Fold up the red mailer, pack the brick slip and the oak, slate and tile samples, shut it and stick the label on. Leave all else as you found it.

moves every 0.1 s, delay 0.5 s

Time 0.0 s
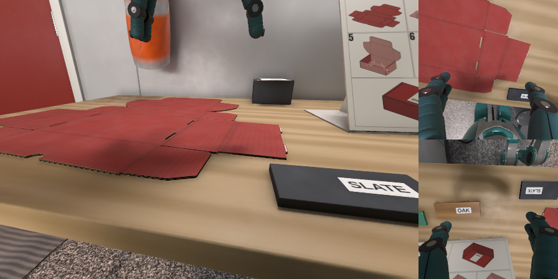C521 R567494283499600500401499512126t500425646i512574647m488574647e631453247 L492488311499600499599501488126t500575645i512426647m488426647e420447310

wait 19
B500501500
B499505500
B497510500
B496515500
B495519500
B495523500
B494527500
B493530500
B492533500
B491535501
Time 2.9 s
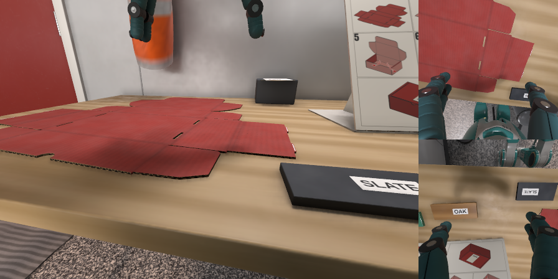C521 R567494283499600500401499512126t500425646i512574647m488574647e631453247 L492488311499600499599501488126t500575645i512426647m488426647e420447310

B491536501
B491536500
B491536500
B491535500
B492534500
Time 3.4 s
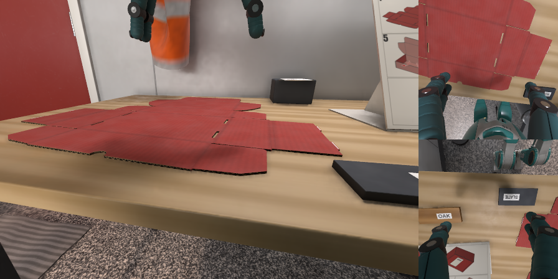C521 R567494283499600500401499512126t500425646i512574647m488574647e631453247 L492488311499600499599501488126t500575645i512426647m488426647e420447310

B492532500
B493530500
B494527500
B494523500
B495519500
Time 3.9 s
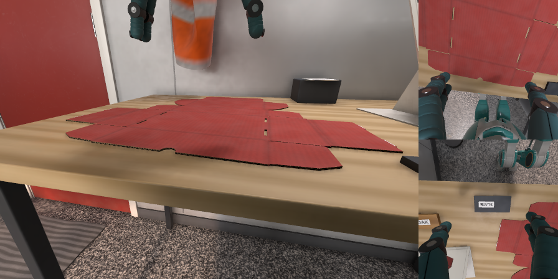C521 R567493283499600500401499512126t500425646i512574647m488574647e631453247 L492488311499600499599501488126t500575645i512426647m488426647e420447310

B496515500
B498510500
B499505500
hold
hold
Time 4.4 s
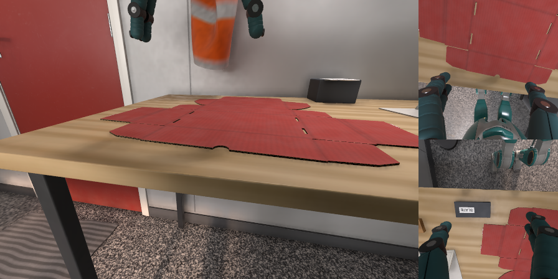C521 R567493283499600500401499512126t500425646i512574647m488574647e631453246 L492488311499600499599500488126t500575645i512426647m488426647e420447310

hold
hold
L497505512500502499500t500496500i500504500m500504500
L495510526499505498500t500488500i500512500m500512500
L491516540498507498500t500488500i500512500m500512500
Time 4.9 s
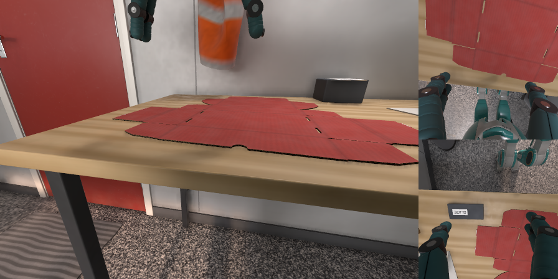C521 R567493283499600500401499512126t500425646i512574647m488574647e631453247 L492488311499600499599501488126t500575645i512426647m488426647e420447310

L489520550498509497500t500490500i500511500m500511500
L488522555498510496500t500493500i500511500m500511500
L488522555499511496500t500495500i500511500m500511500
L488522555500511497500t500495500i500511500m500511500
L488522555500510497500t500494500i500511498m500511498
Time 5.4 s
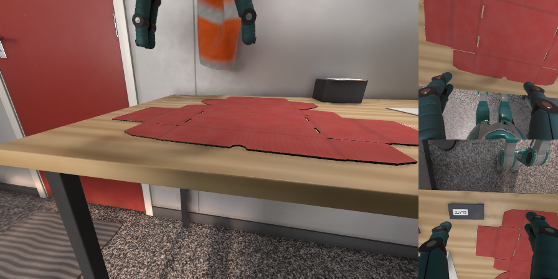C521 R567493283499600500401499512126t500425646i512574647m488574647e631453247 L491490316501600499599499485121t500570646i512432647m488432647e418449310

L488522556499510496500t500492499i500511493m500511493
L489523554499510496500t500491500i500512488m500512488
L491525547500509497500t500491498i500512486m500512486
L492526540501507497500t500491494i500511490m500511490
L495524525501504498500t500491491i500503496m500503496
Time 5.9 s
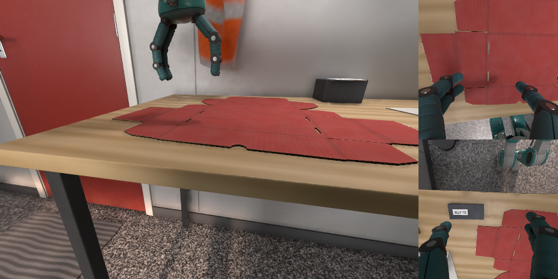C521 R567493283499600500401499512126t500425646i512574647m488574647e631453247 L485502345507600493594492467090t500557646i512450647m488450647e418459312

L499520509t500490488i500502499m500502499
L501513502t500489489i500502500m500502500
Lt500492494i500501500m500501500
Lt500498503i500504499m500504499
Lt500507505i500501500m500501500
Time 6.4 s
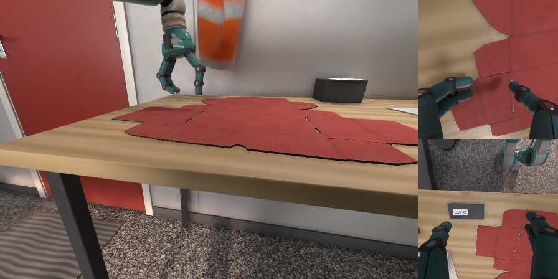C521 R567493283499600500401499512126t500425646i512574647m488574647e631453247 L479515372513599489586483452057t500544644i512470632m488470632e433465315

L500500500t500500498
hold
Lt500496496
Lt500498499
R499500502501500500500 Lt500498500
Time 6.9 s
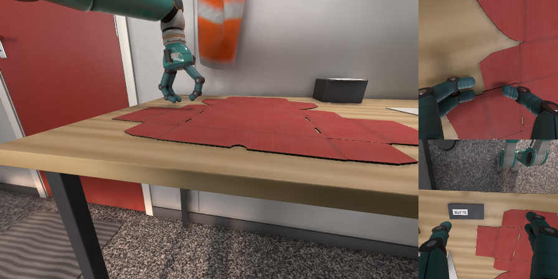C521 R567493283499600500401499512126t500425646i512574647m488574647e631453247 L479521374513599489585483451041t500530631i512472631m488472631e436468315

R498501505502501501500
R497502509503501502500
R496502513505501502500
R494503518507502502500
R493503522509503503500e500500502
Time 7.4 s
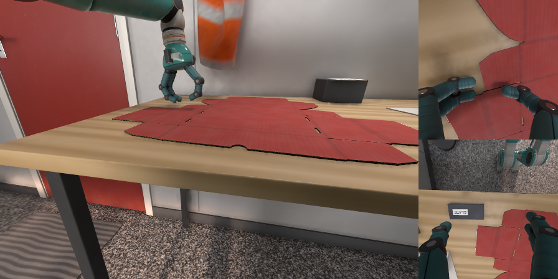C521 R567494283499600500401499512126t500425646i512574647m488574647e631453247 L479521374513599489586483451039t500530630i512473631m488473631e435468315

R491503526510503504500e499499503
R490501529512502504500e498500505
R489501533514502505500e499504505
R489499536515502506500e498503505
R488498538516501506500e499503505
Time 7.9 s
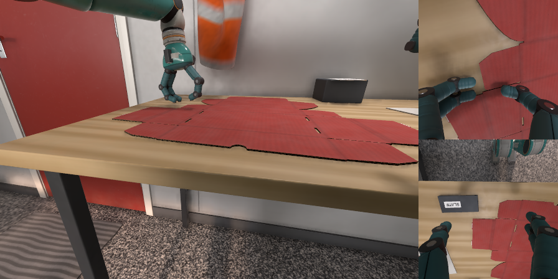C521 R565495291496599509401495514126t500425646i512574647m488574647e630454248 L479521374513599489586484451038t500528630i512473631m488473631e435468315

R486495541518500506500e498504507
R484493543520499506500e498503507
R483490542521498506500e496502508
R481487541522496506500e498504507
R480485540523495506500e497505508
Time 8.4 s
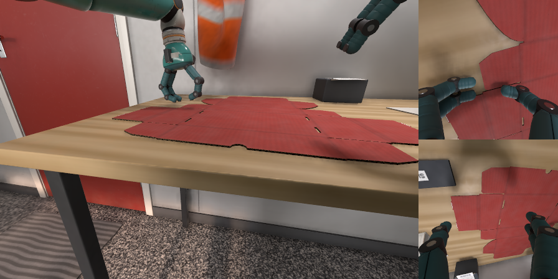C521 R559495309488594533403482516126t500425646i512574647m488574647e629455251 L479521374513599489586484451038t500528630i512473631m488473631e435467315

R477483537523493506500e496504509
R474480533524490505500e496506510
R471479527524488504500e495507509
R468479521524486503500e495506510
R464479515524483502500e493503511
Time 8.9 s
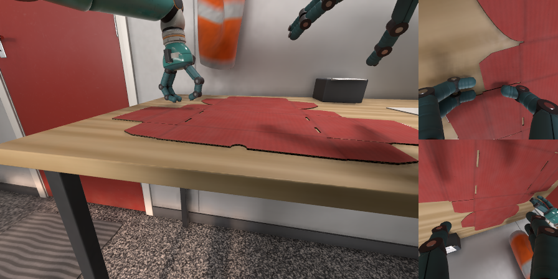C521 R549489333476573564406467502126t500425646i512574647m488574647e627457257 L479521374513599489586483451038t500528630i512473631m488473631e435468315

R461479508524481501500e492504512
R458479500525478499500e492504512
R457481493525475497500e492506512
R457480488526474495500e491503513
R459481484527473492500e488502515
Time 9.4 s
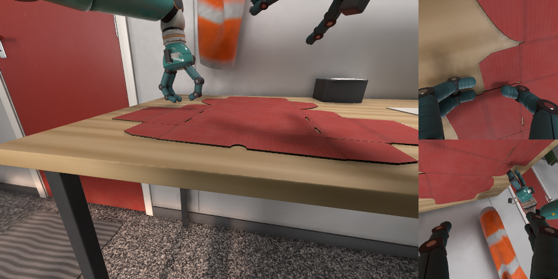C521 R532478349455537581412467466126t500425646i512574647m488574647e624460263 L479521374513599489586483451038t500528630i512473631m488473631e435467315

R464483481528473489500
R470485480528474488500
R476489482526476487500e488498513 Le500501500
R481492484526477485500e486497514
R488498487525479484500e486496513
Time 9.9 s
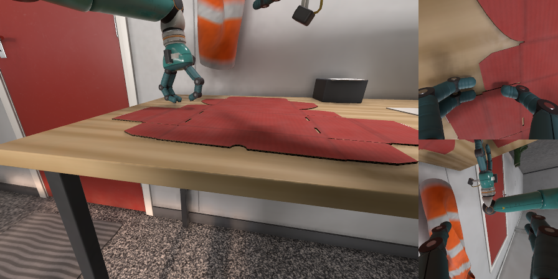C521 R510467346425507566434493425126t500425646i512574647m488574647e619461270 L479521374513599489586484451038t500528630i512473631m488473631e435468315

R493502489524480483500e487497512
R497508491522481481500e486496512 Le499498500
R501514494519482480500e485495512
R505517496517484479500e485492511
R509524497514485477500e486495510
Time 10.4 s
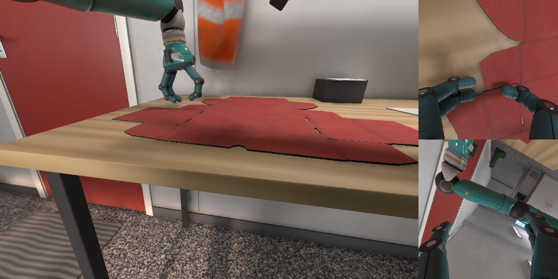C521 R494460335403505525480548414126t500425646i512574647m488574647e613460277 L479521374513599489586483451038t500528630i512473631m488473631e435468315

R512526499512487476500e485493510
R516528501510489475500e486494509
R519528502508490474500e486495509 Le499502500
R522526504507492474500e486495508 Le499501499
R523522505506494475500e487495506
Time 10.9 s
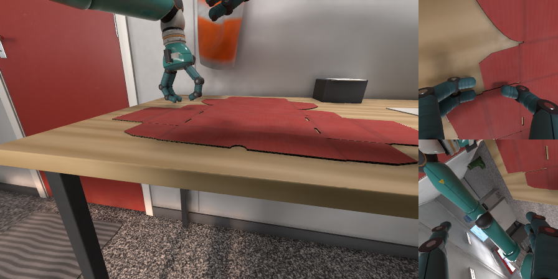C521 R494468330408540496535576445126t500425646i512574647m488574647e605458284 L479521374513599490586483451038t500528630i512473631m488473631e435467315

R525521506505496476500e488496507 L501500500500501500500e501500499
R525518507504497477500e488496506 Le501499499
R524513507504499478500e489495506 L500500500
R523510506503500480500e490496505
R522507506503500482500e491497505
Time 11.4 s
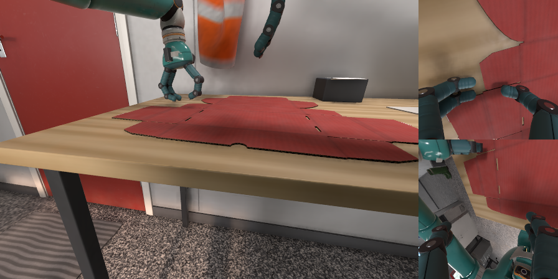C521 R505483331438578490576556468126t500425646i512574647m488574647e597455288 L479520374513599490586484451038t500528630i512473631m488473631e435467315

R519504506503501484500e492498505
R516502505503502486500e492498504
R514501504502501488500e493499504
R511500503501501491500e495499502
R508500502501501493500e497499501
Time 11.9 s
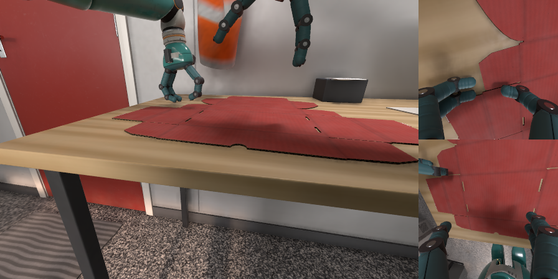C521 R520491335475597495594523474126t500425646i512574647m488574647e592453291 L479521374513599489585484450038t500528630i512473631m488473631e435467315

R505499501501501495500e498500501
R502499501e499500500
R501500500
hold
hold
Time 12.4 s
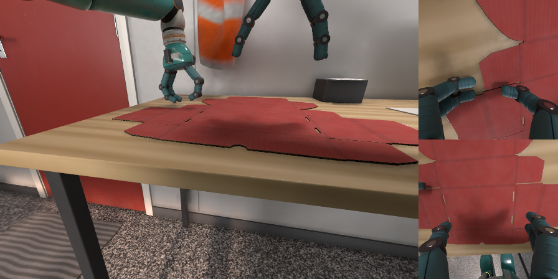C521 R528492338497600499596503472126t500425646i512574647m488574647e588453293 L479521374513599489585484450038t500528630i512473631m488473631e435467315

hold
R500507500t500507500i500493500m500493500e501497498
R500516500t500512500i500488500m500488500e504499498
R500525501t500511500i500489500m500489500e503505500
R500532501t500509499i500492499m500492499
R500534500t500505502i500496501m500496501
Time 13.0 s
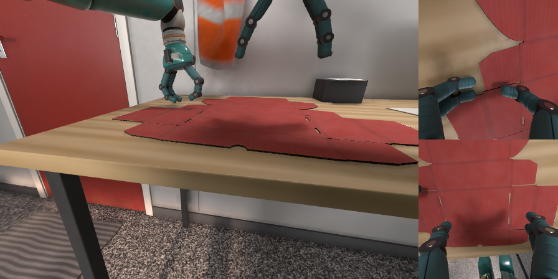C521 R529492338500600500596500472126t500425646i512574647m488574647e587453293 L479521374513599489585484450038t500528630i512473631m488473631e435467315

R500533500t500496500i500498500m500498500
R500527500t500499500
R499519500t500502498
R499510500t500508500i500495500m500495500
R500503500t500520501i500485501m500485501
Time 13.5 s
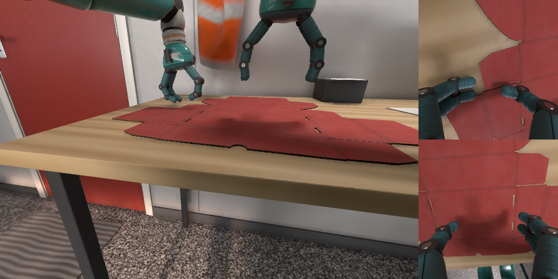C521 R529504338500600500596500472103t500439646i512559647m488559647e589455293 L479521374513599489585484450038t500528630i512473631m488473631e435467315

Rt500504500i500498500m500498500
Rt500494499i500505499m500505499
R500502500 L500501500
R502512501 L501504500
R503521502 L503507501
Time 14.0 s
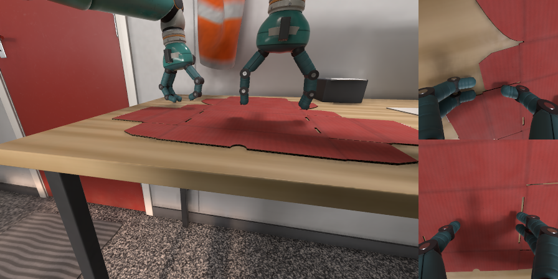C521 R529515338500600500596500472096t500443646i512556647m488556647e590461293 L479521374513599489585484450038t500528630i512473631m488473631e435467315

R502519502 L504509502
R501512501 L503508501
R501509500 L502506500
R501511500 L501505501
R501511500i500500501m500500501
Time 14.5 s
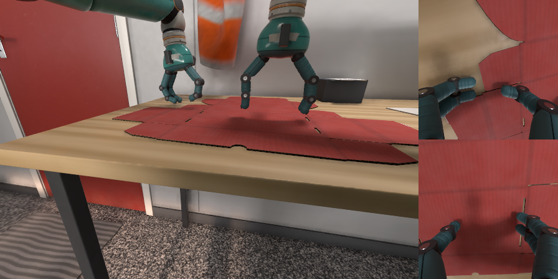C521 R530519338500600500596500472099t500441646i512557646m488557646e590462293 L479522374513599490585484450038t500528630i512473631m488473631e436467315

hold
Ri500499501
Rm500499501
hold
Ri500498501m500498501 L503502500i500499501
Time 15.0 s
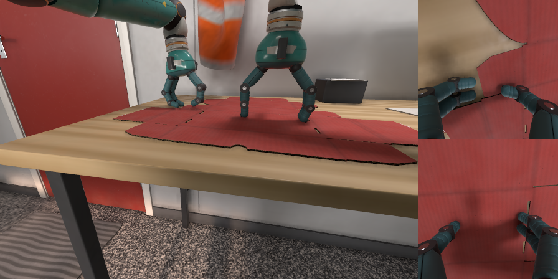C520 R530522339501600500596499472101t500441645i512559646m488559646e590465294 L480525375513599490585484450038t500528630i512473630m488473630e438469315

Rm500498501 L506502499
Rm500498502 L508502499
L507502499
Rm500498502
Ri500498501 L503502500
Rm500497501
hold
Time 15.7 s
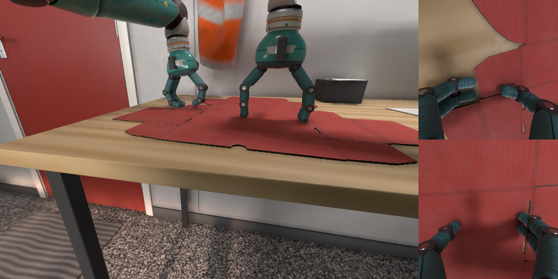C520 R530522339501600500596499472101t500441645i512559646m488559646e590465294 L481525374513599490585484450038t500528630i512473630m488473630e438469315

Ri500497501 Li500502501
L504503500i500503501
L505503500
hold
Li500504501
Rt500500501 L504503500i500505500
hold
Rm500497501 L504503500501501499500i500506500
Ri500497500 L504502500507501497500
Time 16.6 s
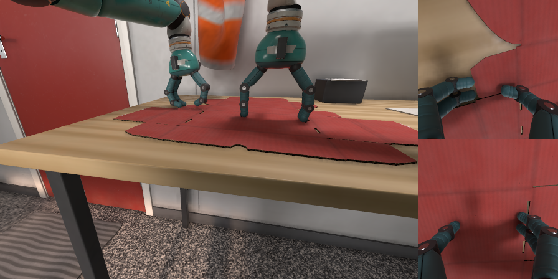C520 R530522339502600500596498472101t500441645i512559647m488559647e590464294 L483525374512599490586484451039t500528630i512471631m488473631e439469315

Rm500496501 L503502500513501495500i500507500
L503501499516501494500i500507499
L503500499518501494500i500507498
L503500500518501494500
L503500500516500493500i500508497
Rt500500499i500496501 L505500501509494493500
L505499502502487493500i500508497
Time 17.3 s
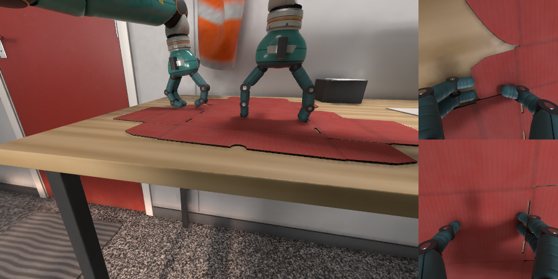C520 R530522339501600500596499471101t500441646i512558647m488559646e590464294 L483525374515599501585487449039t500528630i512471632m488473630e429470314

L506499503498483492500i500507497
Rt500501500m500495502 L505499503498483492500
L504500503498483492500i500506497
L504499503497484492500
L503497503496485490500i500504498
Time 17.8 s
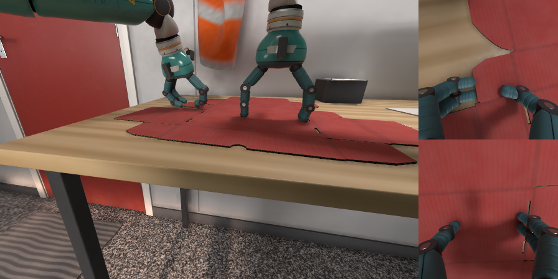C520 R530522339501600500596499471101t500440646i512558646m488559646e590465294 L483524375524593529585494448038t500528630i512472632m488473630e412472310

L502493503496488487500
L501490501493495487500i500502499
Rt500502501m500494502 L501489500490501490500i500501500
L503489500488504494500
L504490500487505498500i500497501m500502499
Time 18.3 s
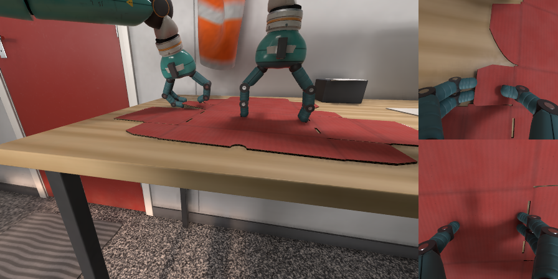C520 R530522339502600500596498471101t500440645i512558647m488559647e590464294 L484523377526590535596479480038t500528630i512475630m488472631e411473310

Ri500496501 L503494500491504499500i500496502
Rt500502501
Rm500494501
Lm500502499
L501500501500501501500t500503500i500496500m500498499
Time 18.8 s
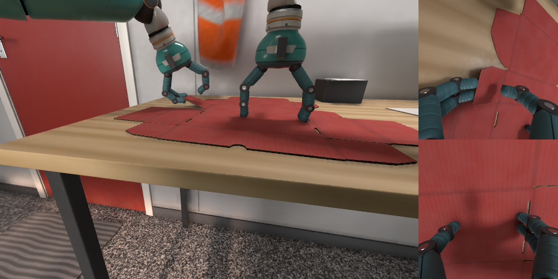C520 R530522339502600500596498471101t500440645i512558647m488559647e589464294 L485518377541588523591460493037t500528630i512477629m488472631e410474309

Rt500503500 L506496498497506505500
L513492495495513509500m500497500
Rm500493501 L519490493493517511500
L521491492493516511500
L524493492496510510500
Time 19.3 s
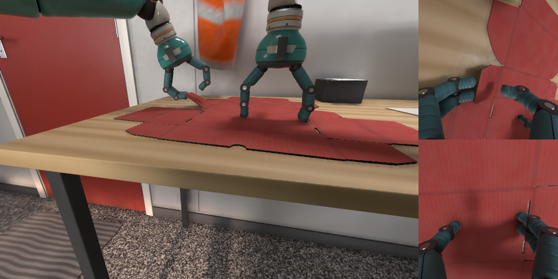C520 R530522339501600500596499471101t500440646i512558647m488559647e590464294 L486516376543589515590458493038t500528630i512473631m488473631e414473311

L526498493500504508500
L526503494501501507500
L525507494502499507500
L525510494502499505500
L523512494501500503500
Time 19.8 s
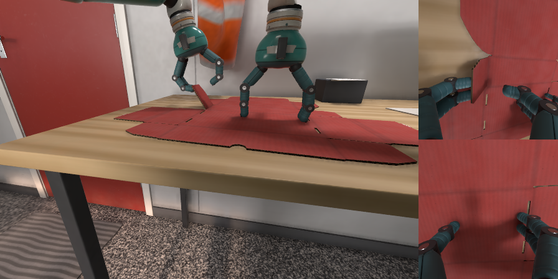C520 R530522339502600500596498471101t500440645i512558647m488559646e590464294 L494511372529596497592471473045t500531630i512469631m488469631e431467315

Rt500504501m500492502 L521515495
L519518496500500501500
L514519497
L511517498
L506511500m500502500
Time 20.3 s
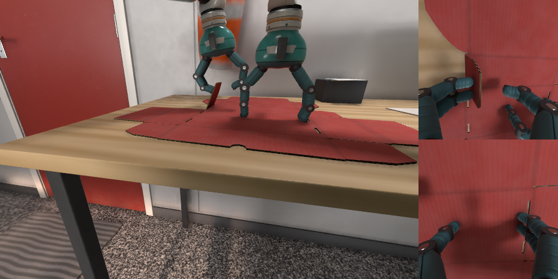C520 R530522339502600500596498471101t500440645i512558647m488559646e590464294 L506513369518598499594483472045t500531630i512469631m488469631e446464315

hold
hold
L497490499t500498500m500500501
L492477497498499500500t500495498i500503499m500503500
Rm500491502 L481466492498495500500t500491497i500507498m500506498
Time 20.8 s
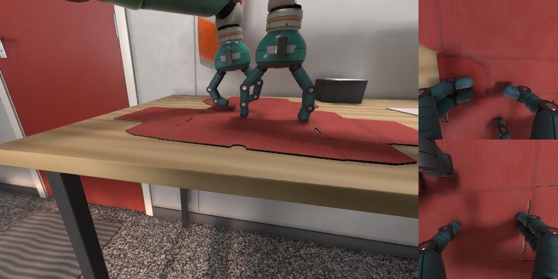C520 R530522339501600500596499471101t500441646i512558647m488559647e590464294 L515522366516599499595485471045t500531630i512469631m488469630e454468314

L471464485498491500500t500488495i500510497m500509497
Ri500496500 L461479479498486500500t500491497
Rm500491501 L458498474498481500500t500506503i500498502m500498502
L457508467498476500500t500509504
L460511460498472500500i500495502
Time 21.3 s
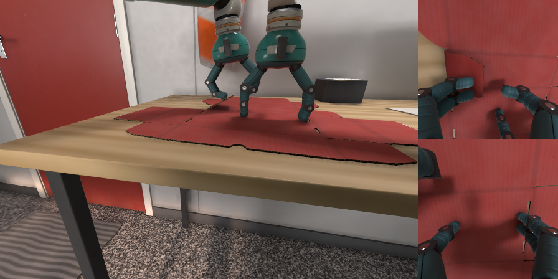C520 R530522339501600500596499472101t500441646i512558647m488559647e589464294 L513515364516599498595484473040t500528629i512471630m488471630e452466314

Ri500497501 L471513452499468500500
L487513447499466500500
L500513445498466499500
Rm500490502 L506514443498465499500
Ri500498501 L516513446498468499500
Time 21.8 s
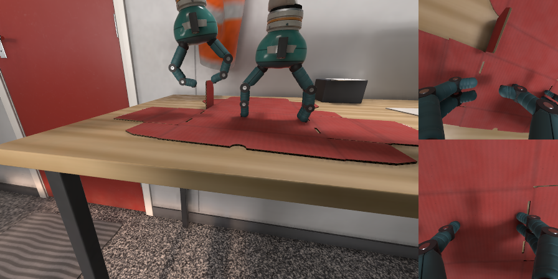C520 R530522339501600500596499472100t500441646i512557646m488558646e590464294 L491509350515599502598484508035t500526629i512475630m488474630e422463313

L528512450498472498500e529502511
L531511460498478498500e536503512
L526508472498485498500
L516505485498492499500
Ri500499501
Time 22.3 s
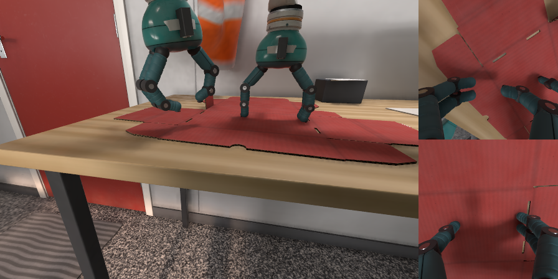C520 R530522339501600500596499472100t500441646i512557646m488559646e590464294 L488516320512599511574484565038t500528629i512473630m488473631e406465308

hold
L500500501
Rm500489502 L500501501500500500500
Ri500499501 L501504502
L501508503
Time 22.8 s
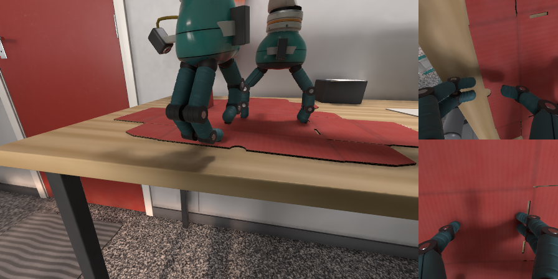C520 R530522339501600500596499472100t500441646i512557646m488559646e590465294 L500520304511599513551483584038t500528629i512473630m488473631e421468313

Ri500500501 L501511504500501500500
Rt500503500 L501512504
L501509503
L501506502
hold
hold
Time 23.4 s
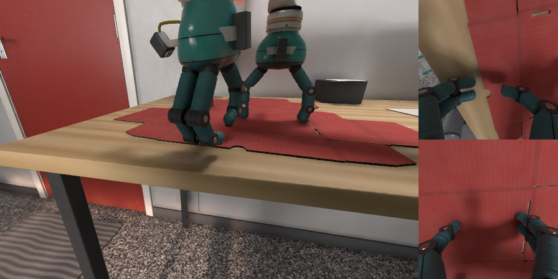C520 R530522339501600500596499472100t500441646i512557647m488559647e590465294 L500522304511599513551484584038t500528629i512473630m488473631e421469313

Ri500501501 L501502504
Rm500488502 L502502507i500499502
L502502508
L502502507
L502502506
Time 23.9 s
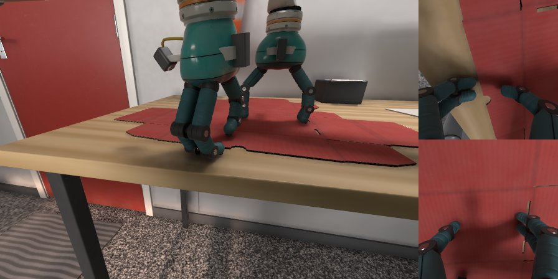C520 R530522339502600500596498472100t500441645i512557647m488559647e589465294 L501525305511599513552484584038t500528629i512473630m488473630e421471313

Ri500502500
Rt500502501m500489501 Li500503501
Li500504501
L500503503501500501500
Ri500503500 L501503504503500507500i500505501
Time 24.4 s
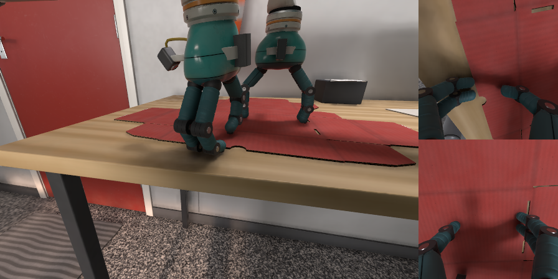C520 R530522339502600500596498472099t500441645i512557647m488558647e589465294 L501525307510599512552484584039t500528629i512471630m488473631e422471313

Rm500490501 L501502504505500514500i500505501
Ri500503499 L501502503505500517500i500506501
L500501503506500517500i500507500
Ri500504499 L500501503506501518500i500507499
L499501504506499517500i500507497
Ri500500501m500491502 L498500505506492510500i500508497
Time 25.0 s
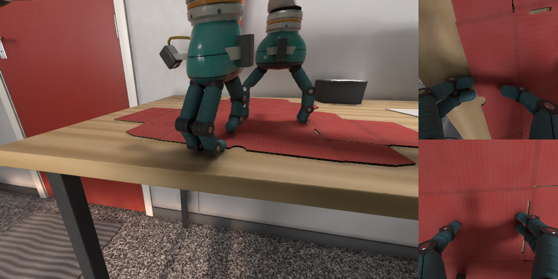C520 R530522339502600500596498472099t500441646i512557647m488557647e590465294 L501525307506599514552485584040t500528629i512470631m488473631e425470314

Ri500498500 L498499506507486502500i500508496m500498502
Rt500502500m500492502 L497499505508484499500t500498499i500499500m500501501
Ri500498500m500492502 L497500505508483498500t500500499i500503498m500499502
L497500505507482498500t500501500i500502498
L496500504507482498500t500501501i500501499
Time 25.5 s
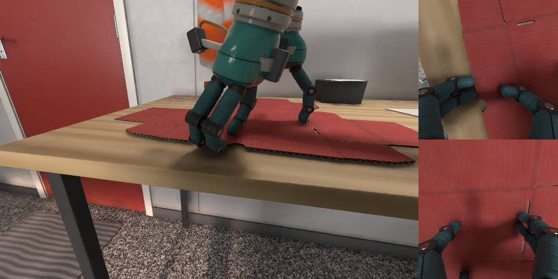C520 R530522339501600500596499471101t500441646i512560646m488557646e590465294 L501525308474594523555495583039t500528629i512471633m488474629e444466315

Rm500493502 L496498502510484497500m500502501
L497494501513487495500i500499500m500503500
Rm500493503 L499491502513493493500m500505500
L500488504511499490500
L501488505507503487500m500508498
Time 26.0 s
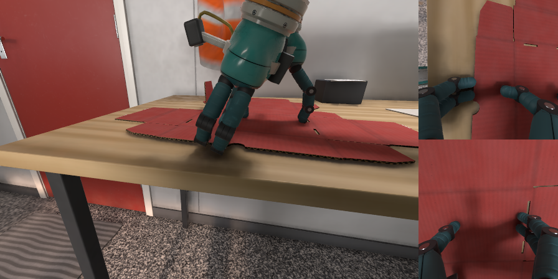C520 R530522339501600500596499471100t500441645i512559646m488557646e590465294 L499523309467591526528483594039t500528629i512474631m488471630e447466315

L502488505503505486500m500510497
Rm500494502 L504489506499508486500m500511496
L506490508497509487500m500512495
L505493506498506492500m500513494
Rt500500501 Lm500514494
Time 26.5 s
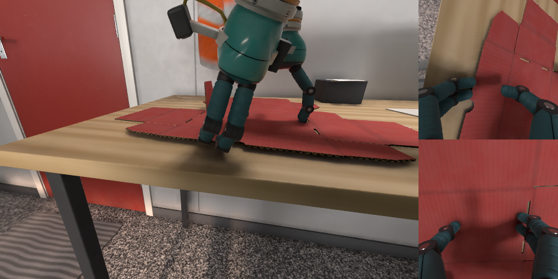C520 R530522339502600500596498471099t500441645i512558646m488557647e589465294 L498520309472588538509463592041t500528630i512473630m488467633e445464315

Lm500513495
Rm500494501 L502499504500499499500m500513495
L502499504m500512496
Lm500512496
Rt500500499
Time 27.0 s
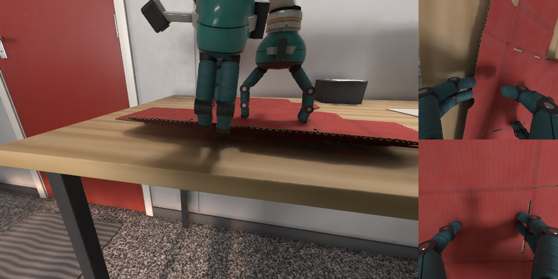C520 R530522339502600500596498472099t500442645i512558646m488558647e589465294 L499515311497592539513461591040t500528630i512473630m488469632e432463315

Rm500495501 L503498505500500499500t500503499i500496500m500508497
Rt500499499 L505494511498504498500m500507497
Rm500495502 L507490517496509496500t500503500i500497500m500506498
R501511499 L508489522495511496500m500506498
Rm500495502 L508489525496510496500
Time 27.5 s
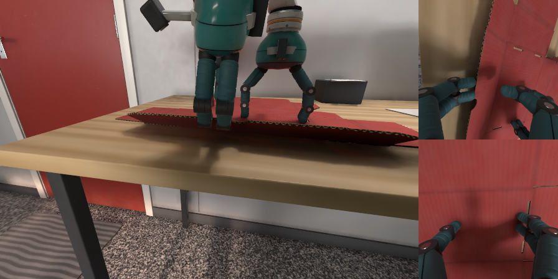C520 R530522339501600500596499472099t500441646i512558646m488557647e590465294 L499515311497592539513462592038t500528630i512473630m488472630e431463315

Rt500500501 L506493528497506497500m500507499
L504498530498502499500
Rt500501501 L502503531m500505501
L500507530499499501500m500504502
L498507528m500503502
